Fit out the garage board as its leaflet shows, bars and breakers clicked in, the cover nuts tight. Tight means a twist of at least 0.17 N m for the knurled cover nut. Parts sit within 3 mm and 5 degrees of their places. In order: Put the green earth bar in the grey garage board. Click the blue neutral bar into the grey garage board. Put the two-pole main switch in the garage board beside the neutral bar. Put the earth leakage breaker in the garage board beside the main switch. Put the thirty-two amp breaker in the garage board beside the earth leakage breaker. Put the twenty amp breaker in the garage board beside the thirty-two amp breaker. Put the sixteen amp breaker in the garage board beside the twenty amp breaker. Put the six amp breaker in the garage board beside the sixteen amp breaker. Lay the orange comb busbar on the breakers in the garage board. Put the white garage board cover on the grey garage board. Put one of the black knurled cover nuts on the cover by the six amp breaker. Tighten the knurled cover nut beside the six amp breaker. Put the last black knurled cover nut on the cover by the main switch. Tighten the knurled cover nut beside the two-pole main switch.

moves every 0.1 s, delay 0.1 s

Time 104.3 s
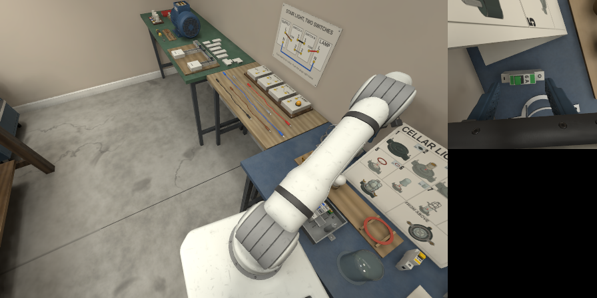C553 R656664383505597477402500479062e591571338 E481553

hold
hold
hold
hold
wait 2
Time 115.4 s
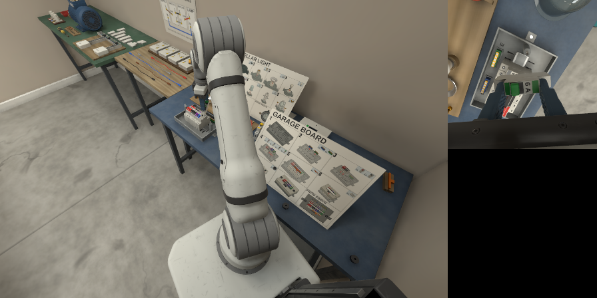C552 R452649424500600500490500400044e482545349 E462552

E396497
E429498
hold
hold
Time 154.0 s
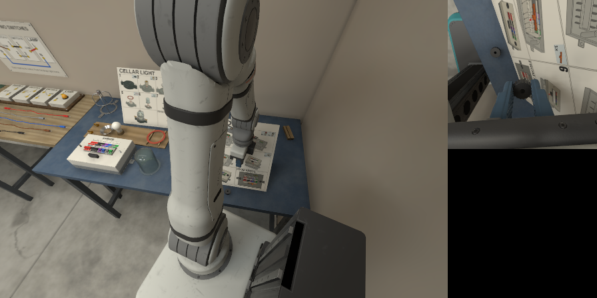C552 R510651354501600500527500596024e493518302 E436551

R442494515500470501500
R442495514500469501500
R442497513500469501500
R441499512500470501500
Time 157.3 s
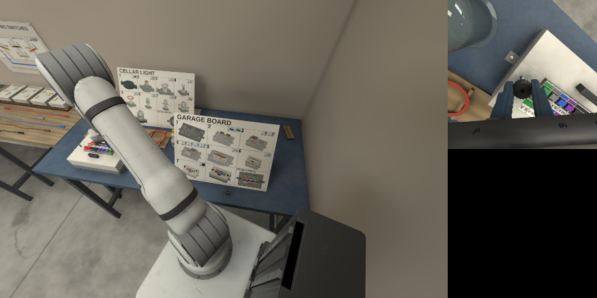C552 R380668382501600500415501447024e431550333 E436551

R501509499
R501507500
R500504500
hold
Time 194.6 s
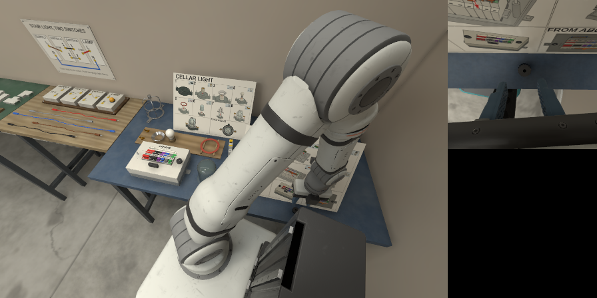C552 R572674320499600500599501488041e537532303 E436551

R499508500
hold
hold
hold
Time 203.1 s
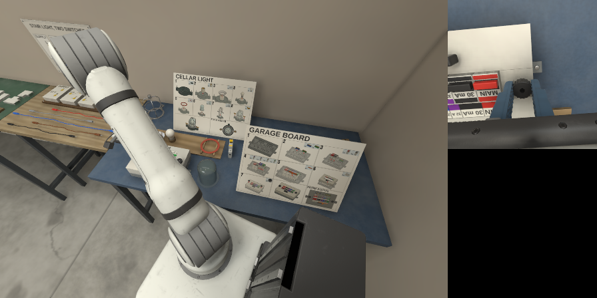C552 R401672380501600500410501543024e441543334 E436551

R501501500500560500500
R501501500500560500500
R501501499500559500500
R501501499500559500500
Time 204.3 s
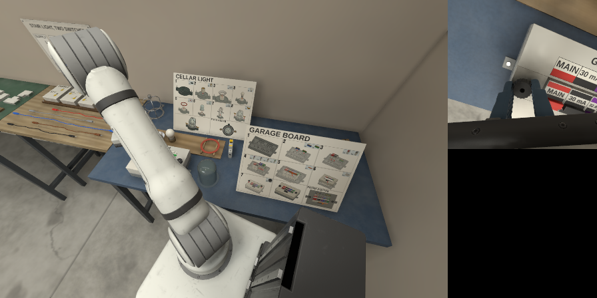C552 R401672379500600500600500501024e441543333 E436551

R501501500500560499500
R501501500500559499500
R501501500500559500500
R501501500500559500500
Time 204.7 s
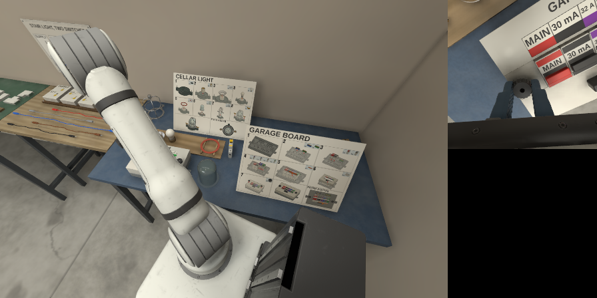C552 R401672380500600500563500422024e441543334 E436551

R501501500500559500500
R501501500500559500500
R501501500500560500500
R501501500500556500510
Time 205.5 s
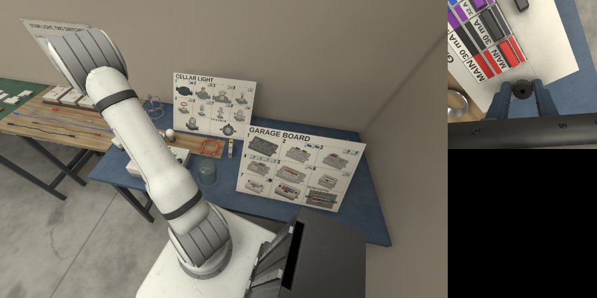C552 R401672380501600500441500419032e441544334 E436551

R500499499500475500500
R501499499500453500500
R501499500500443500500
R500500500499441500500
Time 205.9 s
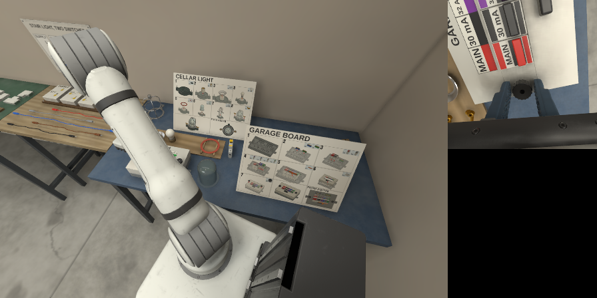C552 R402672379501600500473500404032e441543334 E436551

R500500500499441500500
R500500500500441500500
R500500500500441500500
R500500500500441500500
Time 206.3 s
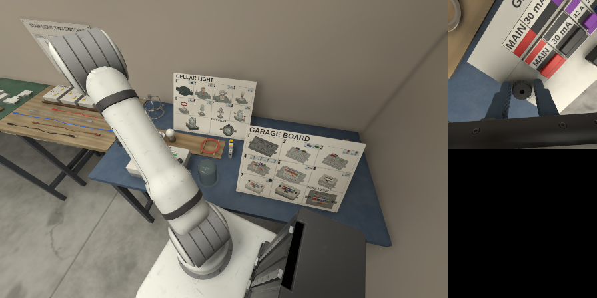C552 R402672380501600500567499426032e441544334 E436551

R500500500500441500500
R500499500500441500500
R500499500499441500500
R500500500499441500500
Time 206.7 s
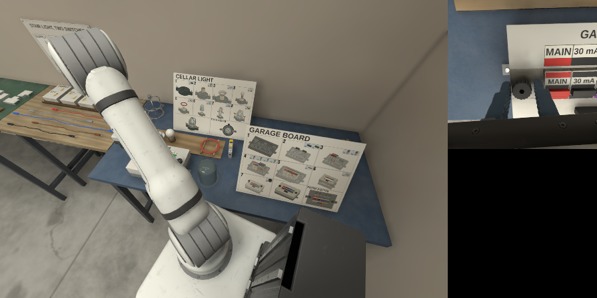C552 R401672380501600500600499506032e441544334 E436551

R500500500500441500500
R501500500500440500500
R500500499500440500500
R500500500500441500500
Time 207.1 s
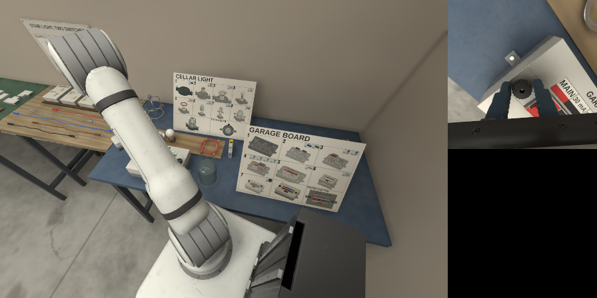C552 R402672380501600500566500575032e441544334 E436551

R500500500500441500500
R500500500500441500500
R500500500499441500500
R500500500499441500500
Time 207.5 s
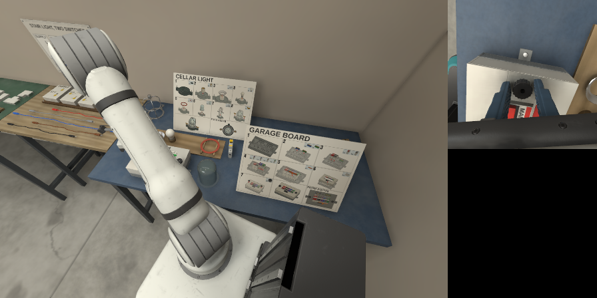C552 R401672380501600500483500599032e441544334 E436551

R501499500500441500500
R501499500500441501500
R500500500500441501500
R500500500500441500500
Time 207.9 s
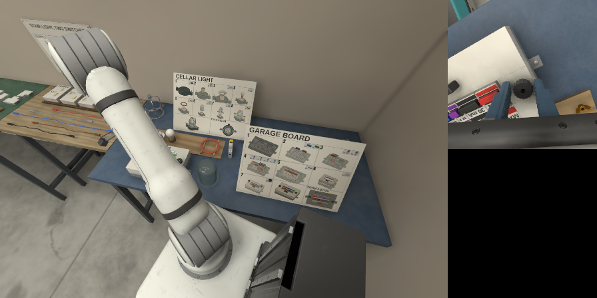C552 R402672380501600499413501549032e441544334 E436551

R500500500500441500500
R500500500500445500487
R500500500500466500500
R500499500500488500500
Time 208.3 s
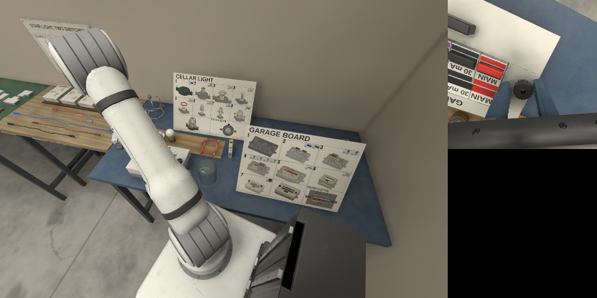C552 R402672380501600500406501465032e441544334 E436551

hold
R501499500
hold
hold
R501499500500525500500
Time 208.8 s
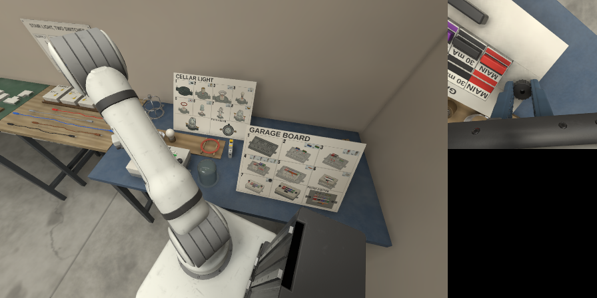C552 R402672380501600500411500455022e441544334 E436551

R501499500500550500500
R501499500500559500500
R501499500500559500500
R501499500500559500500
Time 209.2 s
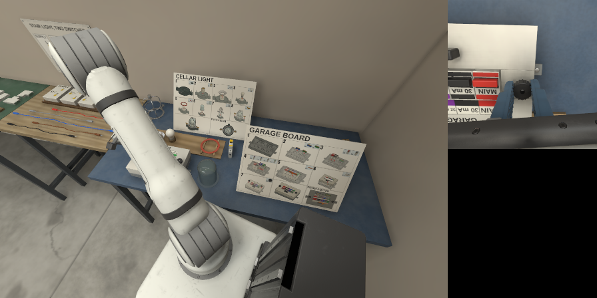C552 R401672380500600499403500523022e441544334 E436551

R501499500500560499500
R501499500500560499500
R501499500500560500500
R501499500500559500500
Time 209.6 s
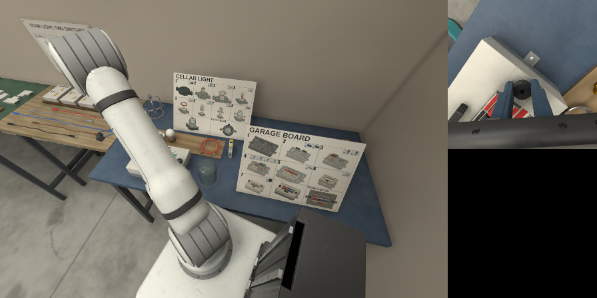C552 R401672380500600500457501590022e441544334 E436551

R501499500500559499500
R501499500500559499500
R501499500500559499500
R501499500500559500500
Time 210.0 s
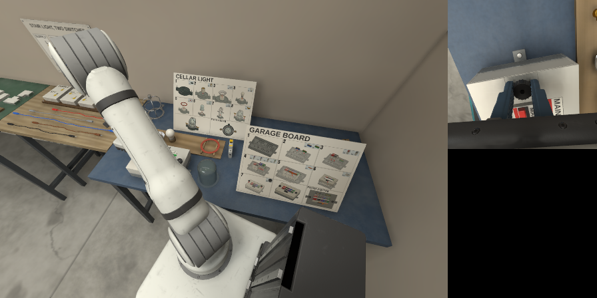C552 R401672380500600500543500590022e441544334 E436551

R501499499500560500500
R501499499500560499500
R501499499500559499500
R501499499500559500500
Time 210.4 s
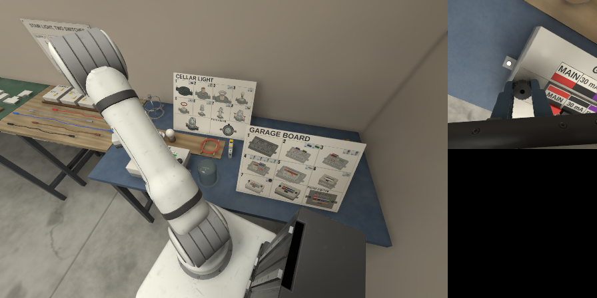C552 R401672380500600500598500522022e441544334 E436551

R501499499500559500500
R501499499500559499500
R501499499500559499500
R501499499500559500500
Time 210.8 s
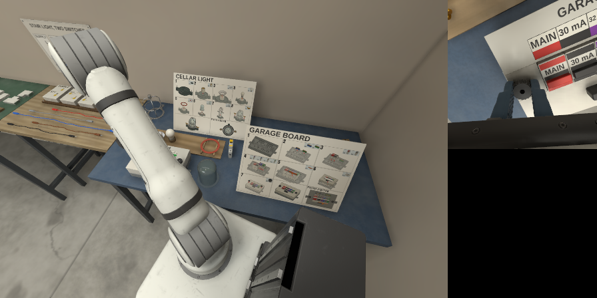C552 R402672380501600500571500430022e441544334 E436551

R501499499500559500500
R501499499500559500500
R501499499500559500500
R501499500500559500500
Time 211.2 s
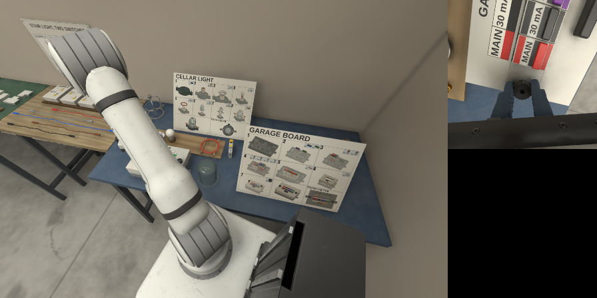C552 R402672380500600500490500401022e441544334 E436551

R501499500500555500510
R501499500500535500500
hold
hold
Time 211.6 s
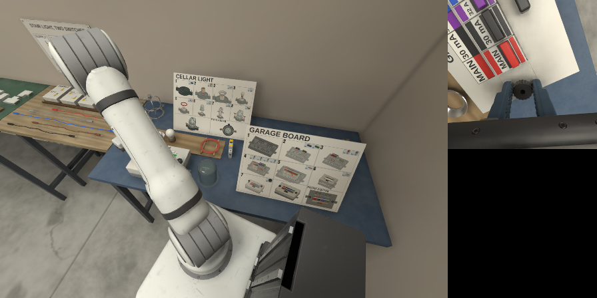C552 R402672380500600500441500419032e441544334 E436551

R500500499500496500500
R500500500500475500500
R500500500500453500500
R500500500500443500500
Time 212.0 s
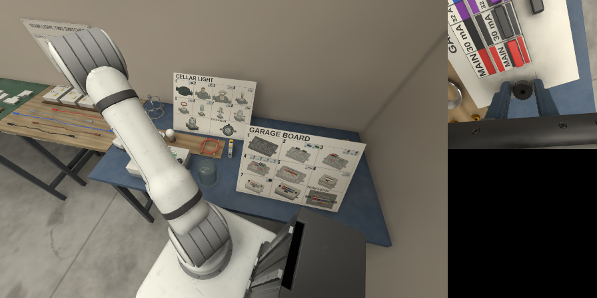C552 R402672380500600500463500407032e441544334 E436551

R500500500500441500500
R500500500500441500500
R500500500500441500500
R500500500500441500500
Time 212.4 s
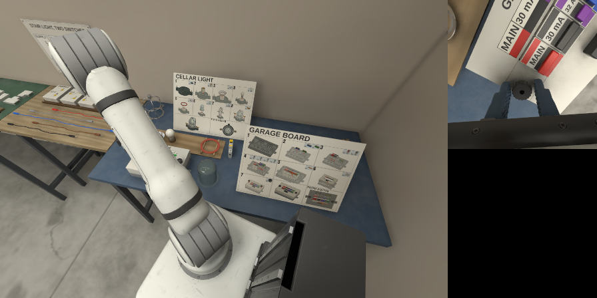C552 R402672380500600500549500413032e441544334 E436551

R500500500500441500500
R500500500499441500500
R500500500499441500500
R500499500500441500500
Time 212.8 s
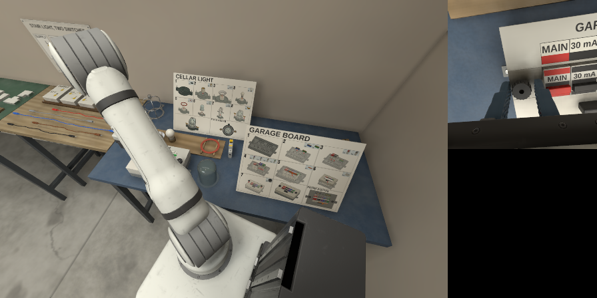C552 R402672380500600499600500495032e441544334 E436551

R500499500500441500500
R500499499500441500500
R500500500500441500500
R500500500500441500500
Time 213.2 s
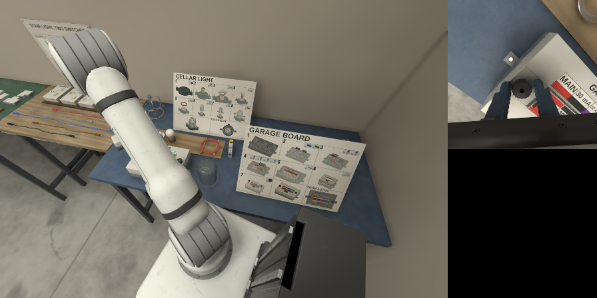C552 R402672379501600500575500566032e441544334 E436551

R500500500500441500500
R500500500500440500500
R500500500500440500500
R500500500500441500500
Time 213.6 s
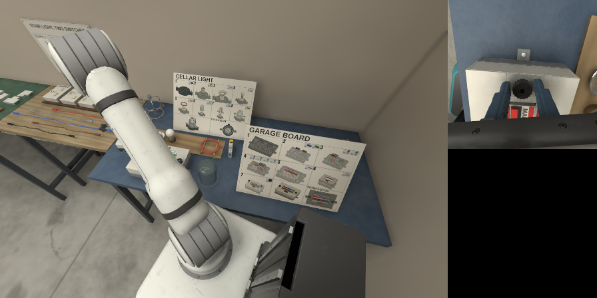C552 R402672380501600500494500600032e441544334 E436551

R500500500500441500500
R500499500500441500500
R501499500500441500500
R501500500500441500500
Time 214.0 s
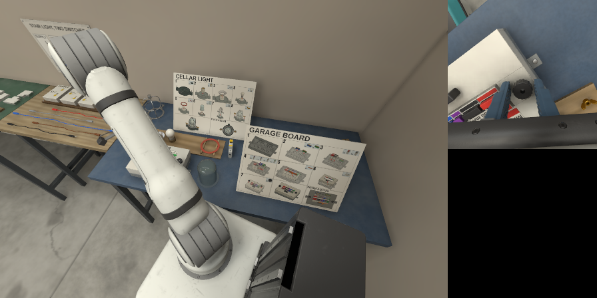C552 R401672380501600500419501558032e441544334 E436551

R500500500499441500500
R500500500499441500500
R500500500500445501487
R500500499500466501500
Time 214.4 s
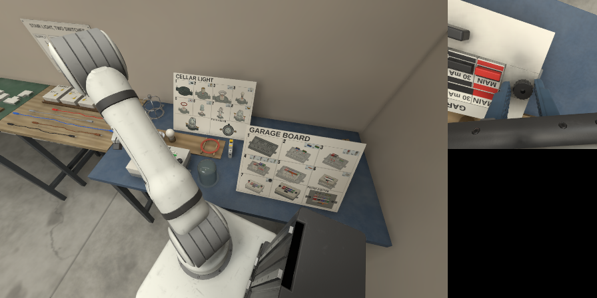C552 R402672380501600500406500465031e441544334 E436551

R500499500500488500500
hold
hold
R501499500500500500495
hold
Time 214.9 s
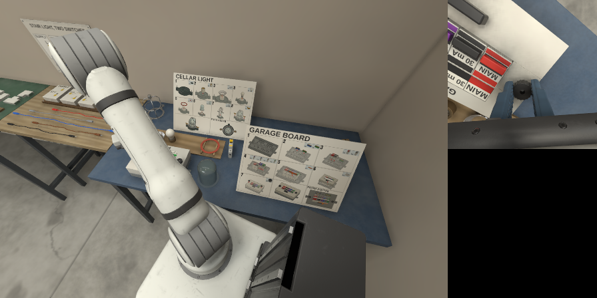C552 R402672379500600499411500455023e441544334 E436551

hold
R501499500500525500500
R501499500500550500500
R501499500500559499500
R501499500500560499500
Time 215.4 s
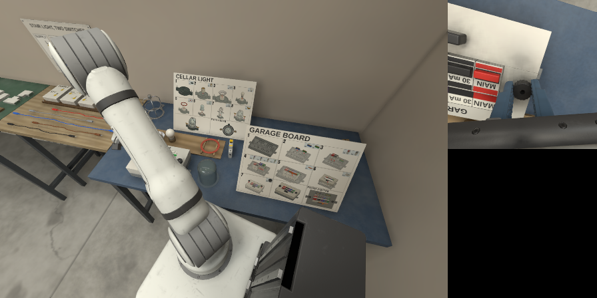C552 R402672379500600499400500500023e441544334 E436551

R501499500500560499500
R501499500500560499500
R501500500500560499500
R502500500500560499500
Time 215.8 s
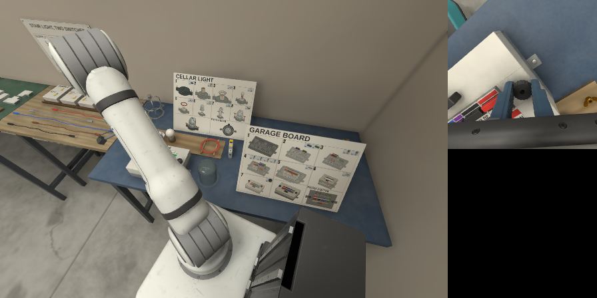C552 R401672379500600499438501578023e441544334 E436551

R502500500500559499500
R502500500500559499500
R501500499500560500500
R500499500500560500500
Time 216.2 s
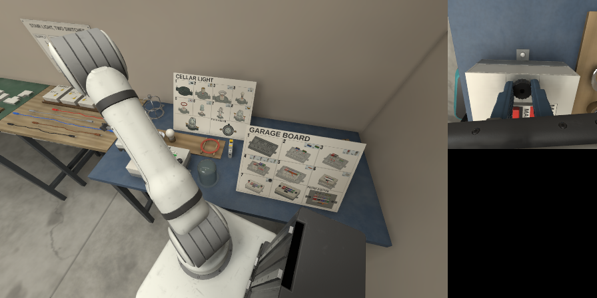C552 R402672380500600500533500594023e441544334 E436551

R500500500500559500500
R500500500500559500500
R501500500500559499500
R501500500500559499500
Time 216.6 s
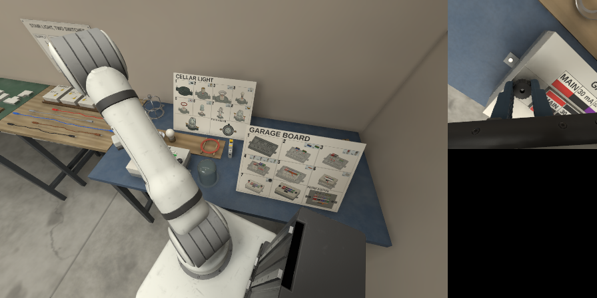C552 R401672380500600500590500543022e441544334 E436551

R501500500500559500500
R501499500500559500500
R501499500500559499500
R501500500500559499500
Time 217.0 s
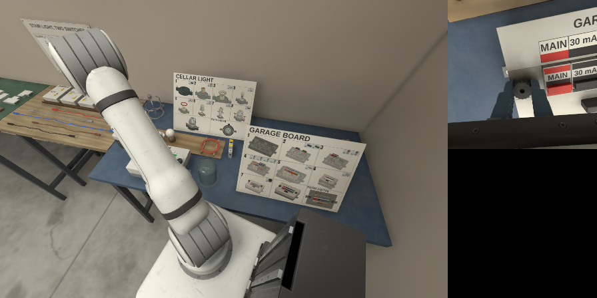C552 R401672379500600499585499448022e441544334 E436551

R501500500500559499500
R501500500500559499500
R502500500500560499500
R502499500500560499500
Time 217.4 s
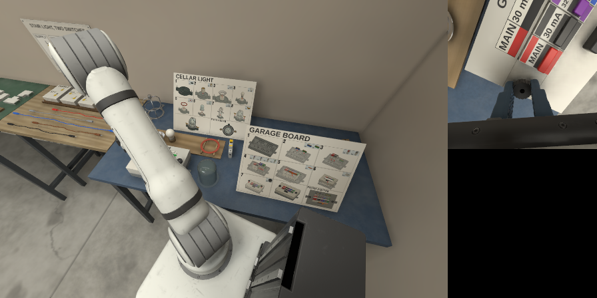C552 R401673380500600500523500403022e441544334 E436551

R502499500500559499500
R502499499500555499510
R502499499500534499500
R502499499500512500500
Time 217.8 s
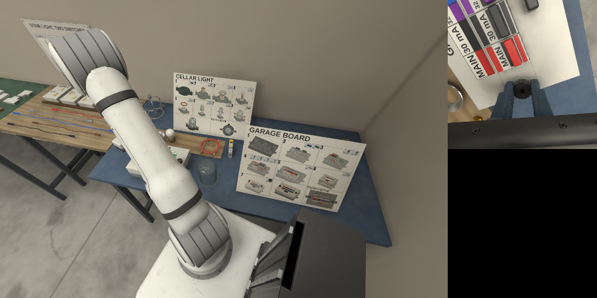C552 R402673379500600500444500417027e441544334 E436551

R500500500500502500500
R500500500500496500500
R500500500500475500500
R500500500500453500500
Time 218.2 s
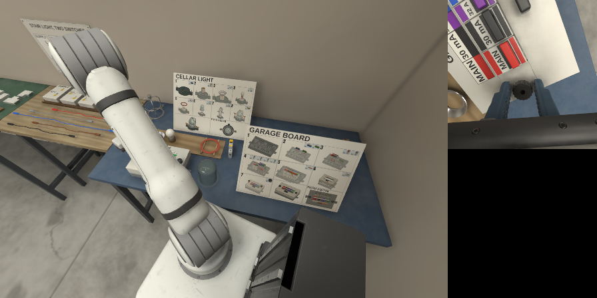C552 R402672380500600500454500411032e441544334 E436551

R500500500500443500500
R500500500500441500500
R500500500500441500500
R500500500500441500500
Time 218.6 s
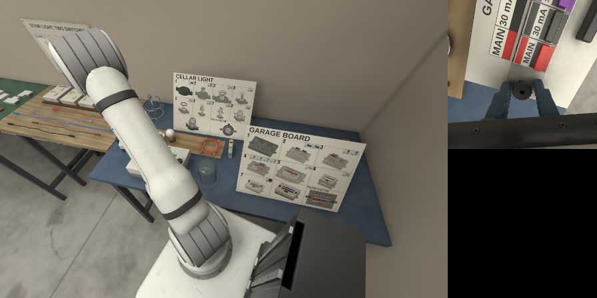C552 R402673380500600500539500408032e441544334 E436551

R500500500500440500500
R500499500500440500500
R500499500500441500500
R500500500499441500500
